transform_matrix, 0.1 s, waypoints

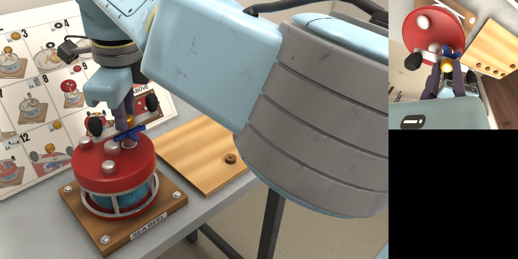R 534 317 167, 0 0 -100, 63 -78 0, 22. Camera 137 515 449, 62 -52 -59, -65 -76 -1
matrix: 0.778 0.628 -0.003 0.534 0.628 -0.778 -0.001 0.317 -0.003 -0.001 -1.000 0.167; gripper: 0.022

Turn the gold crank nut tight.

matrix: 0.774 0.633 -0.003 0.533 0.633 -0.774 -0.001 0.317 -0.003 -0.001 -1.000 0.166; gripper: 0.032
